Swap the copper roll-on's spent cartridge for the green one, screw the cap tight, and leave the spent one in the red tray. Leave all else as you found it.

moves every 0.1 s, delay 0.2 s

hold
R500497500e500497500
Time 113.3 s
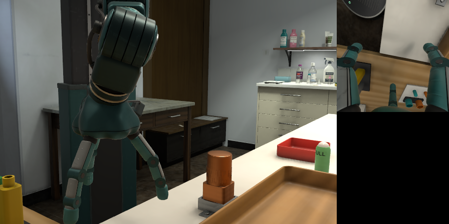C508 R478550376500600500558500418148t500416653i573542653m427542653e480472424

R500491500e500491500
R500485500e500485500
R500485500e500484500
R500491501e500490500
hold
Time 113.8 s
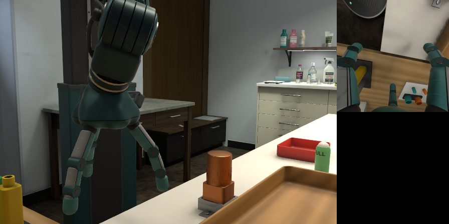C508 R478544376500600500558500418148t500416653i573542653m427542653e480467424

R500500500
hold
hold
R503499498499503500500
R517495491495520499500t500506500i495497500m505497500
R532490484492538498500t500512500i490494500m510494500
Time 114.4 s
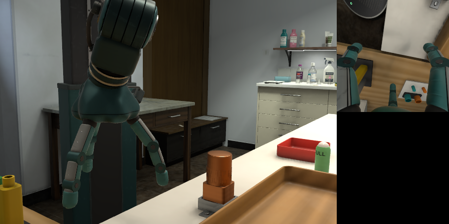C508 R478544376500600499556500417148t500416653i573542653m427542653e480465423

R537489487494547498500t500511500i490494500m510494500
R537490494498549498500t500509500i491495500m509495500
R537491500500549499500t500506500i491495500m509495500
R537492504501550500500t500505500i491495500m509495500
R536494507501549501500t500505500i491495500m509495500
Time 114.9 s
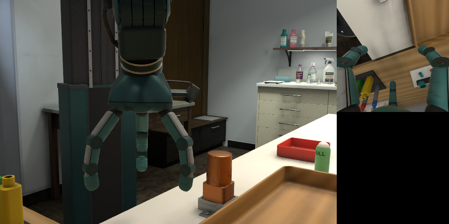C508 R495539370497600492487491401123t500430653i560535653m440535653e483460420

R536494507501549502500t500507500i491495500m509495500
R536494508500549503500t500508500i491495500m510495500
R535494509500549503500t500508500i490494500m510494500
R533494511499549504500t500508500i490494500m510494500
R531493512499549505500t500508500i491495500m509495500
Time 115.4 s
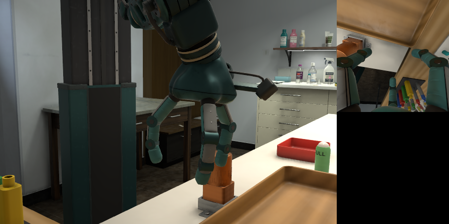C508 R514535374487599500414489451095t500440653i547527653m454527653e489471430

R529492513499549506500t500508500i496497500m505497500
R529492515498549506500t500509500i496498500m503498500
R529494516497549505500t500502500i498499500
R526495516497546504500t500506499i489494498m510494498
R516496510498529502500t500503500i499500500m501499500
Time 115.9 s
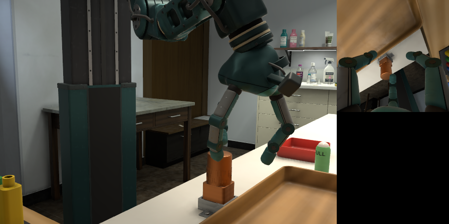C508 R530531382482598512410479539072t500453653i537521653m463521653e496478441

R506499503499510501500t500505500
Rt500503500
Ri502501500m498501500
hold
hold
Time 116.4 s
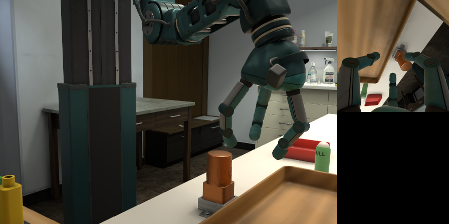C508 R536530385484597515430478568065t500458653i535520653m465520653e499479444

B496500500
B483500500
B468500500
B458500500
B458500500
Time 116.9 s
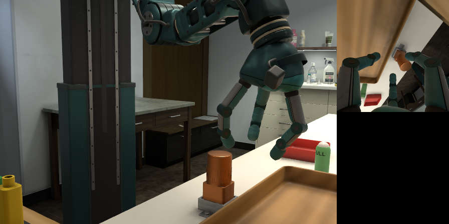C508 R534531388483597516430477567066t500458652i536521653m465520653e495479449

B466500500
B482500500
hold
hold
hold
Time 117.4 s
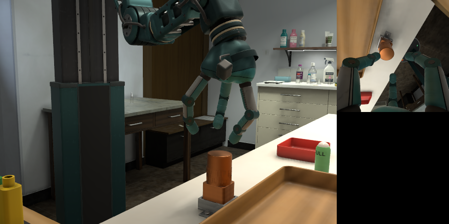C508 R522529404484598515430479568066t500458652i536521653m465520653e486479461

hold
hold
hold
hold
R502502498
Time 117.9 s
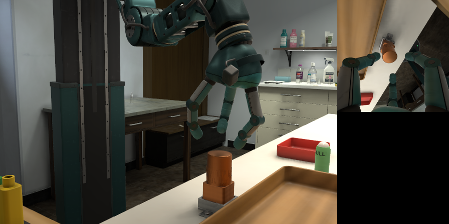C508 R524530402484597515430478568066t500458652i536521653m465520653e487479461

hold
Rt500501500i499499500m501499500
R500511501t500505500i495497500m505497500
R502528502
R503537501500499500500t500505500
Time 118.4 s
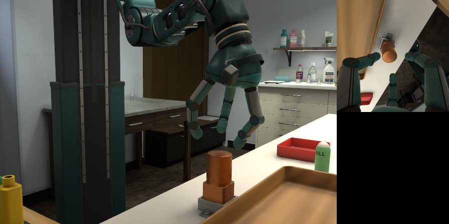C508 R524532402484597516430477568063t500460652i534520653m466520653e487479461

R503537499t500504499i495497499m505497499
R502526498500501500500t500501500i499500500m501500500
R500511500499502500500t500505500i496497500m504497500
Ri496498500m504498500
hold
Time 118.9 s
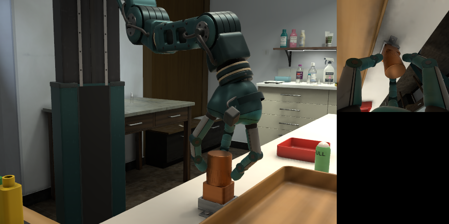C508 R525547402483597516430477568052t500465652i529517652m471517652e488478460

R499499500500499499500t500505500i496498500m500500499
Ri501500500m499500500
R500500499500499500500t500501500i499499500m501499500
Rt500508497i488493495m514492495
Rt500515493i478487489m524486489
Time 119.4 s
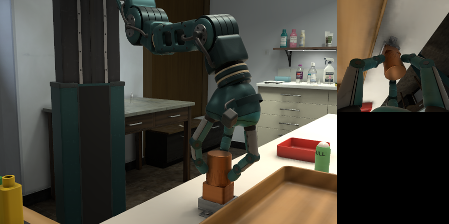C508 R525547402484598515430478568044t500471653i527515653m472516652e487478461

Rt500520491i473484485m529484485
hold
R500500500500499500500
R501500500501484500500
R501499502501462500500
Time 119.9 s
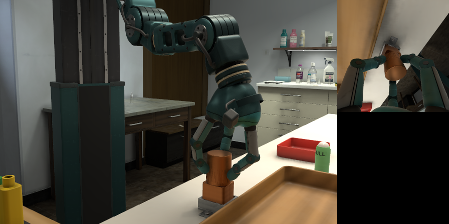C508 R525547402484598515429478567040t500473651i525514652m475515652e487478461

R501499502500448500500
R501499502500444500500
R500499502500444500500
R499499501500445500500
R499499501500445500500
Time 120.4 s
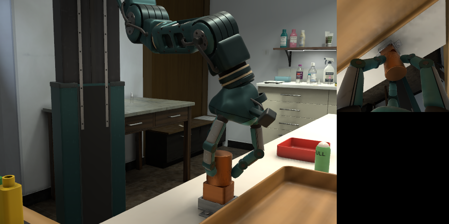C508 R525547403477597499403477498040t500473651i525514652m475515652e488476458

R499499501500445500500
R498499500500444501500i473486486m527485485
R498499500500444501500i473486486m527485485
R498499499500445501500i473486486m527485485
R498499499500445501500i473486486m528485485
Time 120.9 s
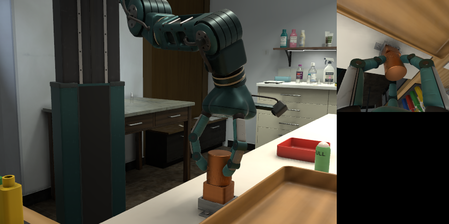C508 R525547403490597480453477415040t500473651i524514652m475515652e490472455

R498499498500445501500i473487486m527485485
R498499498499445501500i473487486m528485485
R498499498499445500500i473487486m528485485
R499499497499445500500i473487486m528485485
R499499496499445501500i473487486m528485485
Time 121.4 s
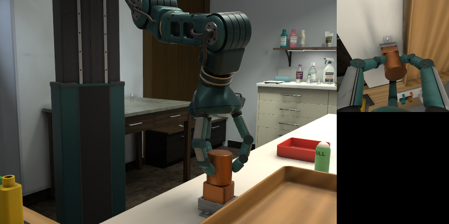C508 R525547403512597481549478416040t500473651i525514652m475515652e492470454

R499499496498445501500i473487486m528486485
R500499496498444500500i473487486m528486485
R501499497499444500500i473487486m528486485
R501499497499444500500i473487486m528486485
R501499497498445500500i473487486m528486485
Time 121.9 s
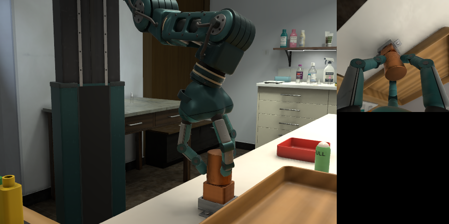C508 R524547403523597501597477499040t500473651i525514652m475515652e492472456

R502500497498445500500i472487486m528486485
R502499497499444500500i472487486m528486485
R502499498500445499500i472488486m528486485
R502500499499445499500i472488486m528486485
R502500499499445499500i472488486m528486485
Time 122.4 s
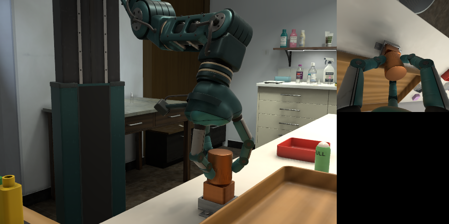C508 R525546402509597521542477588040t500473651i525514652m475515652e490476459

R502500500500446500500t500516493i475489488m526487487
R501499500500461500500t500507498i488495496m512494496
R500499501500483499500t500499500i500500501m500500501
R500500501500496499500t500499500i501500500m499500500
Rt500499499i501501499m499501499
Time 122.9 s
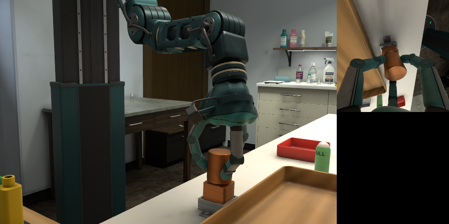C508 R525546402492597522470477592041t500473652i525514652m474515652e488478461

R500500501500500500500t500498500i501501499m499501499
Rt500497500i502501500m498501500
R500500500i502501500m498501500
R500500500500501500500
R499500500500516500500t500498500
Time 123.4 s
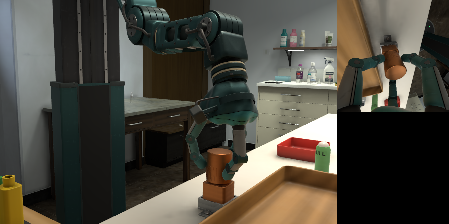C508 R525546402493597521468477592047t500469651i528516652m472516652e488478461

R498501500500538500500i501501500
R498501500500551500500t500498501
R499501500500554500500m499500500
R499500500500555500500
R499500501500556500500t500499500
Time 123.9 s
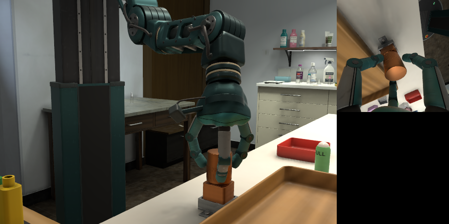C508 R525547402508597521533477592051t500466652i530517652m470517652e490477460

R499500501500556501500
R499500501500555501500
R500499501500555500500
R500500501500555500500
R501499501500555500500
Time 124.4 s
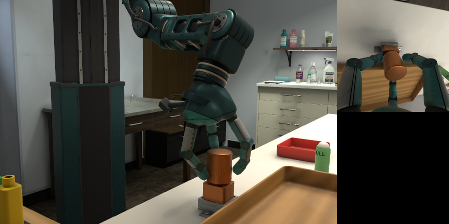C508 R525547403522597504596477517053t500465652i530517652m470517652e492473457

R500500501501555500500
R500500501501555500500
R501500501500555500500
R501499501500555500500
R501499500500556499500
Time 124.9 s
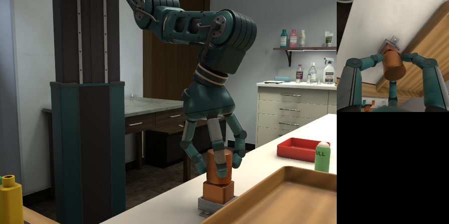C508 R525547403516597484571478433053t500465652i530517652m470517652e493469453

R501500500500555499500
R501500500501555500500
R501500499501555500500
R501500499500555500500
R500500500500555500500
